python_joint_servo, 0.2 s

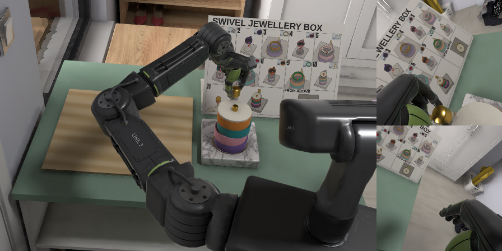R joints 125 45 -78 120 -86 100 -105, 382 -142 321, 0 0 -100, 100 0 0, 96, tips 15 -12 123, 21 106 124, 4 106 125, -13 107 122, -28 104 102. L joints 87 52 -69 90 80 -73 13, 573 253 175, 0 0 -100, -91 41 0, 12, tips 15 -29 123, 15 -69 125, 7 -43 64, -10 -41 58, -22 -40 53. Torso joints 321. Base. Camera -504 105 951, 74 19 -65, 30 -95 7
right.servo_j([2.185, 0.791, -1.363, 2.096, -1.496, 1.743, -1.832])
right.gripper.move(0.096)
right.move_thumb(0.015, -0.012, 0.123)
right.move_index(0.021, 0.106, 0.124)
right.move_middle(0.004, 0.106, 0.125)
right.move_ring(-0.013, 0.107, 0.122)
right.move_little(-0.028, 0.104, 0.102)
left.servo_j([1.521, 0.911, -1.196, 1.566, 1.397, -1.277, 0.219])
left.gripper.move(0.012)
left.move_thumb(0.015, -0.029, 0.123)
left.move_index(0.015, -0.069, 0.125)
left.move_middle(0.007, -0.043, 0.064)
left.move_ring(-0.010, -0.041, 0.058)
left.move_little(-0.022, -0.040, 0.053)
torso.move(0.321)
base.move(0.000, 0.000, 0.000)

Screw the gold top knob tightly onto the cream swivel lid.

left.servo_j([1.554, 0.879, -1.250, 1.678, 1.128, -1.413, 0.782])
left.gripper.move(0.011)
left.move_thumb(0.015, -0.030, 0.123)
left.move_index(0.015, -0.068, 0.125)
left.move_middle(0.007, -0.044, 0.064)
